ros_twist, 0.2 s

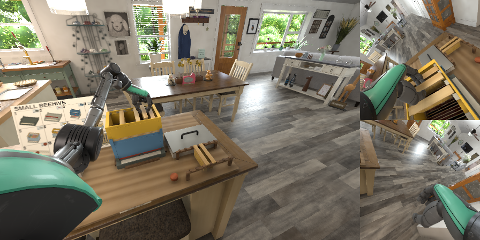R 366 -405 1350, 0 0 -100, 100 -1 0, 34, tips 15 22 124, 21 72 125, 4 72 125, -13 72 122, -27 74 109. L 523 531 1162, 1 0 -100, -80 60 -1, 16, tips 15 -31 124, 24 -62 126, 7 -63 125, -11 -43 56, -22 -42 51. Base. Head 31 32. Camera 79 47 1502, 72 44 -53, 52 -85 0

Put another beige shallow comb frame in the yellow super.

right_twist: {linear: {x: 0.000, y: 0.000, z: 0.000}, angular: {x: 0.00, y: 0.00, z: 0.00}}
right_gripper: {position: 0.034}
right_thumb: {thumb_x: 0.000, thumb_y: 0.000, thumb_z: 0.000}
right_index: {index_x: 0.000, index_y: 0.000, index_z: 0.000}
right_middle: {middle_x: 0.000, middle_y: 0.000, middle_z: 0.000}
right_ring: {ring_x: 0.000, ring_y: 0.000, ring_z: 0.000}
right_little: {little_x: 0.000, little_y: 0.000, little_z: 0.000}
left_twist: {linear: {x: -0.003, y: -0.003, z: -0.008}, angular: {x: 0.00, y: 0.00, z: 0.00}}
left_gripper: {position: 0.001}
left_thumb: {thumb_x: 0.000, thumb_y: 0.000, thumb_z: 0.000}
left_index: {index_x: 0.000, index_y: 0.000, index_z: 0.000}
left_middle: {middle_x: 0.000, middle_y: 0.000, middle_z: 0.000}
left_ring: {ring_x: 0.000, ring_y: 0.000, ring_z: 0.000}
left_little: {little_x: 0.000, little_y: 0.000, little_z: 0.000}
cmd_vel: {linear: {x: 0.000, y: 0.000}, angular: {z: 0.00}}
head: {pan: 0.00, tilt: 0.00}
